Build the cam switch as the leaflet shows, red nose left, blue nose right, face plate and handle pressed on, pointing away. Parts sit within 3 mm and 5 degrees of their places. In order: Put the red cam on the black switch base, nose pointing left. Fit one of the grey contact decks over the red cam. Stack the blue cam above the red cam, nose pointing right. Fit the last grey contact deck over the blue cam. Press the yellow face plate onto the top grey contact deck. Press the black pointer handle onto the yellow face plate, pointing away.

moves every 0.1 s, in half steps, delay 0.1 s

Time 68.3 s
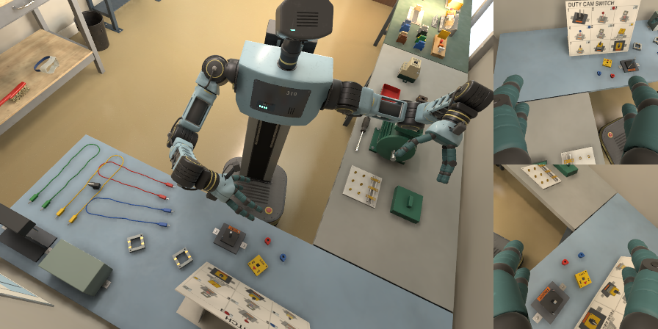C558 R524700343580560496521465409112t519434631i519566631m481566631r481434631e466713405 L642659352453564440420497560112t519566631i519434631m481434631r481566631e678688425

R468528488502508501500
R451542477506520502500t500511499i500489499m500489499r500511499
R437550468509530503500t500511499i500490499m500490499r500510499
R427554462511540504500t500507500i500494500m500494500r500506500
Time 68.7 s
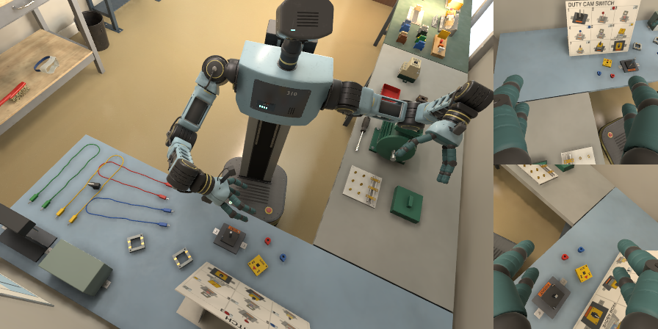C558 R518705340579560491514467406086t519450631i519552631m481552631r481448631e464715408 L642659352453564440420497560112t519566631i519434631m481434631r481566631e678688425

R421554460513544505500t500511501i500484501m500484501r500516501
R418556457513546505500t500503500i500495500m500495500r500505500
R416554456513546505500t500512499i500482499m500482499r500518499
R416554456514546503500t500499499i500502499m500502499r500498499
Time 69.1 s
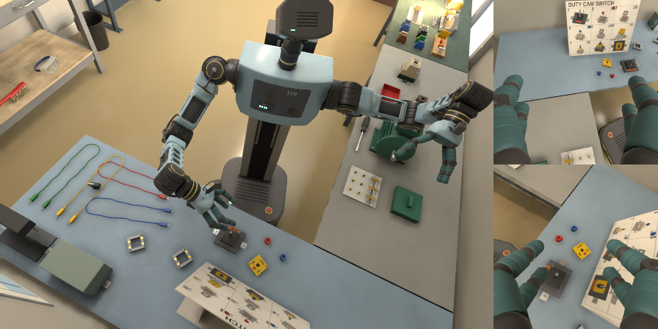C558 R505714332574563477491474404065t519459631i519540631m481540631r481460631e460717412 L642659352453564440420497560112t519566631i519434631m481434631r481566631e678688425

R416556456514548503500t500497500
R418560457513548500500
R420562457513548500500
R421566460513548499500
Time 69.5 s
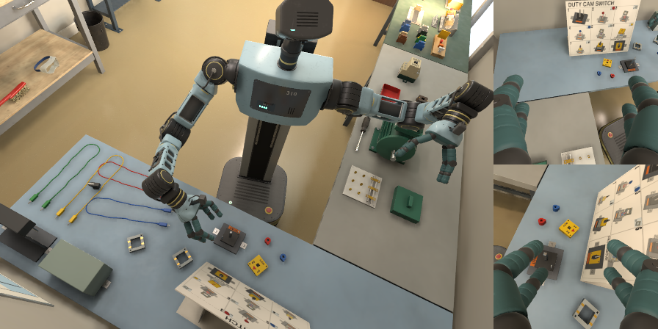C558 R492724325566566464467482407071t519456631i519543631m481543631r481457631e458718415 L642659352453564440420497560112t519566631i519434631m481434631r481566631e678688425

R425570461513548499500
R429578463513548499500
R434582465513548499500
R441588469512548496500
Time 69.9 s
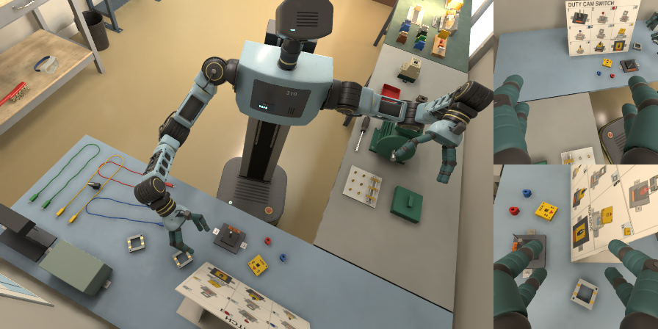C558 R480735319557568453445489417071t519456631i519544631m481544631r481456631e457719417 L642659352453564440420497560112t519566631i519434631m481434631r481566631e678688425

R448592472512546496500
R459596478511546493500
R468598484511544493500
R476594489508538495500
